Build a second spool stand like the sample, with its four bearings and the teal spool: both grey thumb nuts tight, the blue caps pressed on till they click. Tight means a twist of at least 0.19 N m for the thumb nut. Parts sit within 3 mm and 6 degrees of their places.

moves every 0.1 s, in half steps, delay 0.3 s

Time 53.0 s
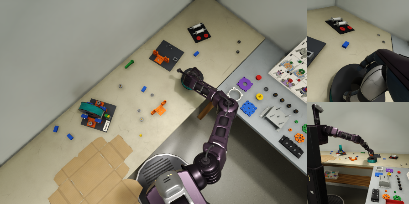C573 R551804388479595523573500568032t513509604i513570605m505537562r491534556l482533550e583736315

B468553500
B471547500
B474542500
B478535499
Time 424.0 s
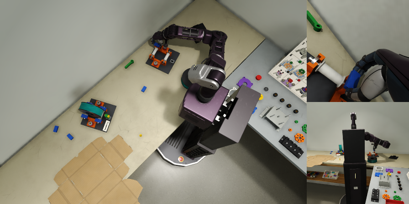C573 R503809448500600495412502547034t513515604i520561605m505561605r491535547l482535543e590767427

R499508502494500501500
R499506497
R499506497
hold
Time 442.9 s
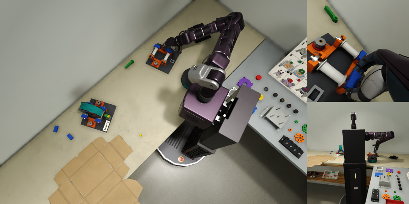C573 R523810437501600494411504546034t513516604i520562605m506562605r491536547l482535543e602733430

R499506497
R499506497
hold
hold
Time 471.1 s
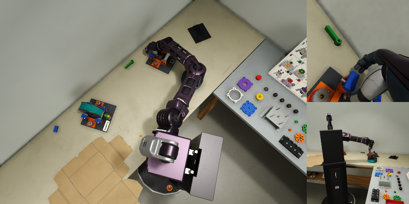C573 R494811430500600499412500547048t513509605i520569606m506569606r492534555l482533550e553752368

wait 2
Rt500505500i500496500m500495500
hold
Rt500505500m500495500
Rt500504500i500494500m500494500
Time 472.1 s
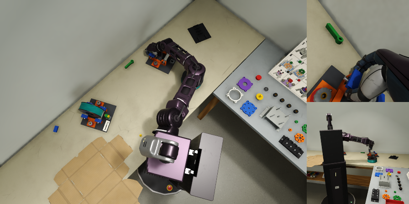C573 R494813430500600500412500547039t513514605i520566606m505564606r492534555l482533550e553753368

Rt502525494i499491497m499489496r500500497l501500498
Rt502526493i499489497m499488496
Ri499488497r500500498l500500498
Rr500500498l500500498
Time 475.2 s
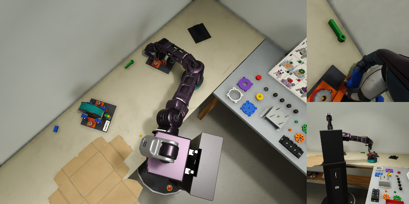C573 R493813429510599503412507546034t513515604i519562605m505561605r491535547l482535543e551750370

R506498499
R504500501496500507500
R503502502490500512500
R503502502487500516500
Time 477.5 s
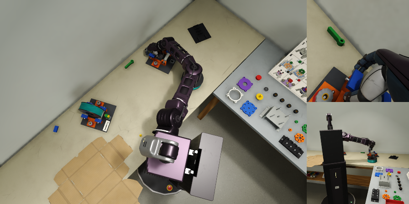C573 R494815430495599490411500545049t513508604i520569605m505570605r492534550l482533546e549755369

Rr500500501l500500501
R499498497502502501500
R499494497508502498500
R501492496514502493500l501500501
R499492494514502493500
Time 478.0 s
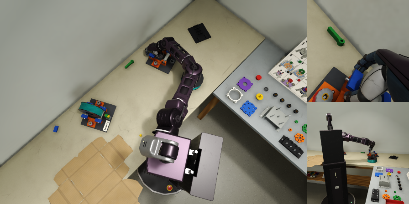C573 R494815430495599490411500545048t513509604i519569605m505570605r492534555l482533549e549755369

R499492494512502493500
hold
hold
hold
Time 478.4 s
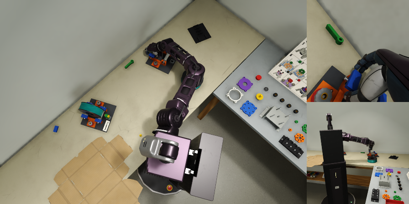C573 R494813430498600499412499547048t513509604i519569605m505570605r492534556l482533550e552753368

Rt500505500i500495500m500495500
hold
Rt500505500i500495500m500495500
Rt500504500i500495500m500495500
Rt500504500i500495500m500495500
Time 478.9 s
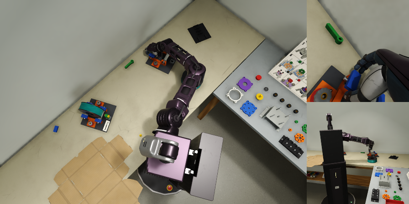C573 R494813430500600500412500547044t513511604i520567605m505567605r492534556l482533550e553752368

Rt500499500i501500500m500498500
Rt500509499i500496499m500497499r500500499l500500499
Rt501518496i499492498m500493497r500500497l500500498
Rt502525493i499488497m500489496
Rt502523494l500500498
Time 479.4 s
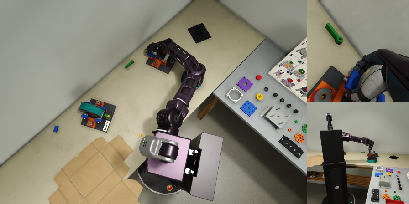C573 R494813430500600500412500547037t513513605i520563606m505563606r492534556l482533550e553752368

Rt502524494i499487498m500488497r500500498l501500498
Rr500500498
Rr500500498l501500498
hold
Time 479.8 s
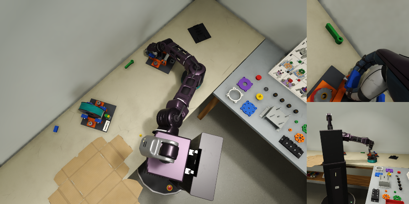C573 R494813430500600500412500547034t513516604i520562605m505562605r492534553l482533548e553752368

R498488499r500500498l500500498
R498472499
R499472497
R498484496r500501498l500501499
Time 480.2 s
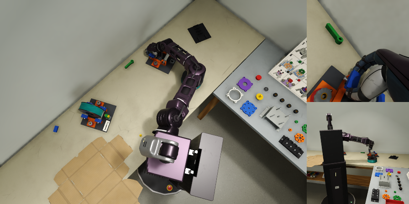C573 R494813430500600500412500547034t513516604i520562606m506562605r492534551l483533546e553752368

hold
R498498499
hold
R498500496504502498500t503524493r499501499l500501499
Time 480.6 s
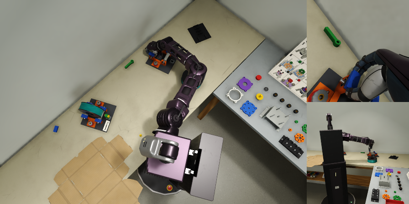C573 R494809430500600500412500547034t513516604i520562606m506562605r492534549l482534544e554751368

R494504494509502489500
R490506493516502479500
R487506494519502479500
R487504494517502482500
R494506494510500488500
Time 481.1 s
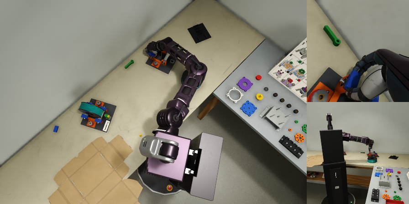C573 R494809429503600503412501548034t513516604i520562606m506562605r491535547l482535543e554750368

R498508496
R499508497
hold
R499502497
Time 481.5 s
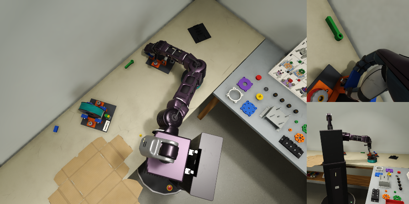C573 R493811429515598514413507549034t514516604i520562606m506562605r491535547l482535543e553746370

hold
R501500498
R503498499
R504498501
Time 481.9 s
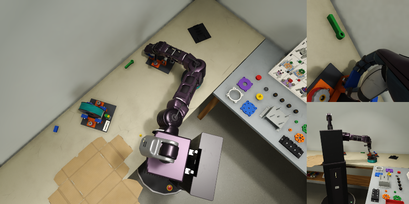C573 R493812429516598514413507549034t514516604i520562606m506562605r491535547l482535543e553746370

R504498501
R504500501497500505500
R503500502491500511500
R503502502487500516500
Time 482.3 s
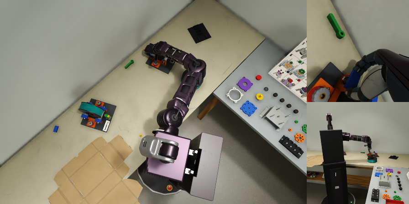C573 R493812429516598514413507549034t514516604i520562606m506562605r491535547l482535543e553746370

R503502502487500516500
R502502501488502514500
R502504501490502512500
R500504500492500509500
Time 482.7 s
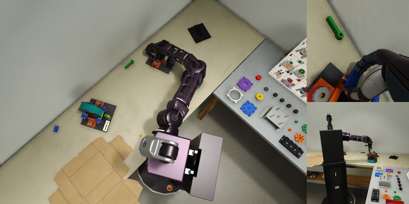C573 R494812430509599508413504549034t514516604i520562606m506562605r491535547l482535543e553747369

hold
R497502498
hold
hold
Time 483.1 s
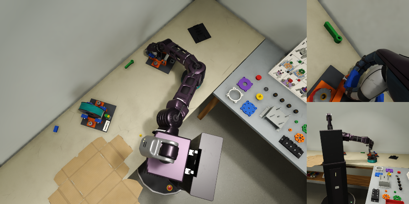C573 R494813430500600501413500549034t514516604i520562606m506562605r491535547l482535543e553750369

hold
R498504496
R499506497
R498508499
R498512499
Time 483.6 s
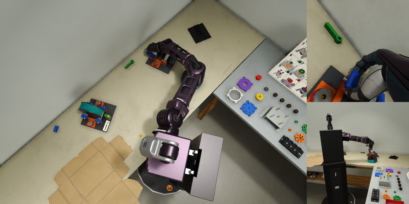C573 R494813430500600501413500549034t514516604i520562606m506562605r491535547l482535543e553750369

hold
hold
hold
R498500499
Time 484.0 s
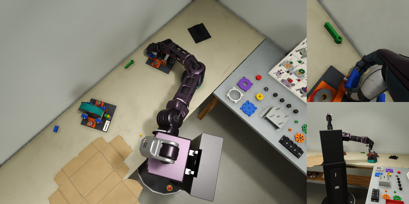C573 R494814430500600501413499549034t514516604i520562606m506562605r491535547l482535543e552750369

hold
hold
hold
hold
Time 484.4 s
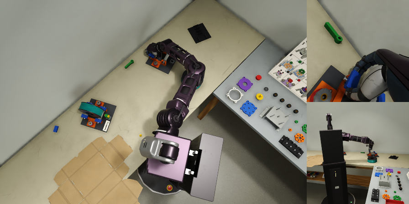C573 R494814430500600501413500549034t514515604i520561606m506561605r491535547l482535543e552750369

Rt501524494i499488497m499490497r500501499
hold
R498500496t500522494i499489497m499491497
R499498497t501522495i498490498
R499496497t501521495
hold
R498496499
hold
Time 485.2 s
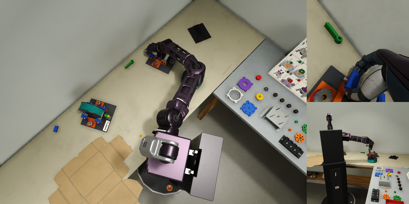C573 R494814430500600501413500549034t513515604i520561605m505562605r491536547l482535543e553750369

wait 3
Rt500511498i500494499m500495499
Rt500501500i500499500m500499500
R499478497t500498500i500502500m500502500
R499456497t500496500i500504500m500504500
R498440496t500494500i500508500m500508500r500500501l500500501
R498440496t500495500i500506500m500506500r500499503l500498502
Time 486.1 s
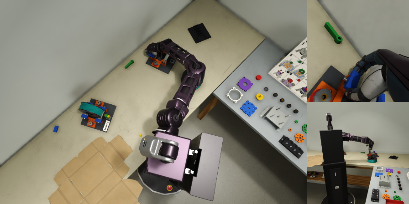C573 R494813430500600501413500549035t513514604i520562606m505562605r491536547l482535543e553750369

R499460497r500498506l500499502
Rt499500500r500499504l501498504
Rl500499503
Rr500500502
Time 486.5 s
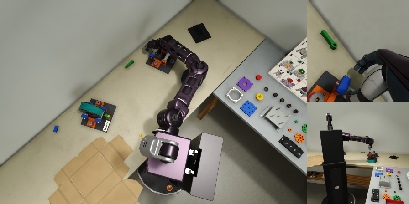C573 R494803430500600501413500549047t513509604i520569606m505569605r491536548l482535544e555747368

Rl500500501
R497482498t500499500i500502500m500502500l501500501
R497452498r500500502l501500501
R499428497l500500501
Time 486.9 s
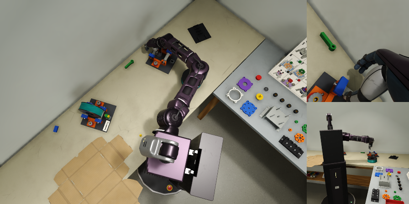C573 R494801430500600501413500549048t512509604i520569606m505569605r491534552l482533547e555747368

R499422497t500499500l500500502
R499440497r500500501
R497470498
R498492499
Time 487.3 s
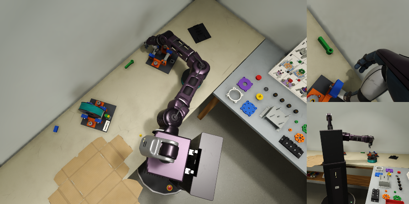C573 R494795430500600501413500549050t512508604i520571606m505571605r492534554l482533548e556745368

hold
hold
hold
B502507504
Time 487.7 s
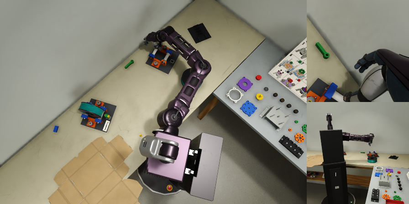C573 R494785430500600501413500549051t512508604i520571606m505571605r492534555l482533550e557743368

B505519512
B508532520
B511543527
B513552533
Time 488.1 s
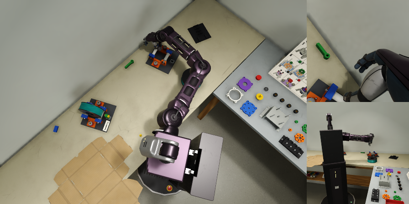C573 R492786429500600500412500548051t512508604i520571606m505571605r492534555l482533550e556743367

B514557536
B515560537
B515560537
B514556535
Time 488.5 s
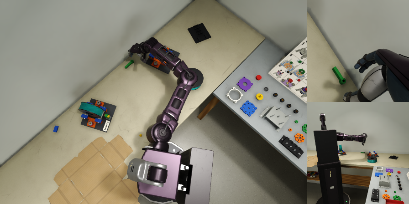C573 R468785407500600501408500540051t512508604i520571606m505571605r492534555l482533550e539743354

B512549531
B510540525
B507528518
B504514509
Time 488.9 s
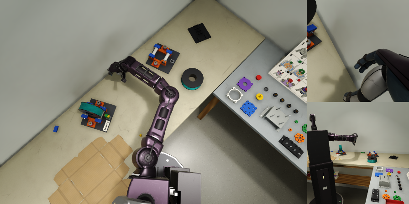C573 R441785377500600501405500530051t512508604i520571606m505571605r492534555l482533550e517743332

hold
hold
hold
hold
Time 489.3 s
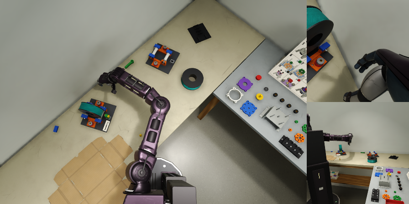C573 R430785364500600501403500526051t512508604i520571606m505571605r492534555l482533550e506743320

hold
R499498494
hold
hold
